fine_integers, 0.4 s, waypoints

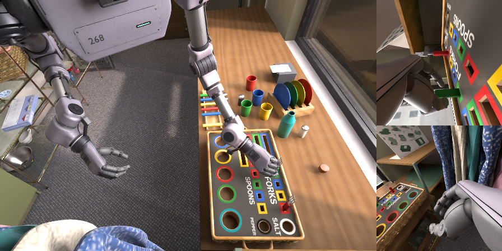R 177 -156 273, 9 72 -69, 96 -25 -14, 26, tips 15 26 125, 22 67 125, 5 67 125, -13 68 122, -33 68 109. L 414 349 108, 43 71 -55, -90 38 -21, 12, tips 15 -27 124, 22 -65 125, 5 -43 73, -11 -40 65, -27 -38 58. Base. Camera 603 -73 851, -60 24 -77, 48 87 -9
17683,-15550,27311,-19859,-14427,-7211,2614,1522,2603,12452,2230,6742,12532,500,6691,12540,-1262,6778,12181,-3253,6833,10946,41420,34945,10774,-13097,17581,4437,1198,1479,-2719,12417,2208,-6512,12526,500,-4322,7339,-1136,-4047,6488,-2708,-3771,5843,0,0,0

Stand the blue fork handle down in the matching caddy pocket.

17665,-15574,27314,-19862,-14427,-7209,2583,1528,2563,12450,2227,6718,12557,500,6719,12543,-1298,6769,12185,-3238,6838,10943,35483,28931,17038,-13096,17574,4433,1236,1533,-2745,12462,2212,-6508,12576,500,-4331,7370,-1155,-4048,6515,-2712,-3770,5914,-4,2,0
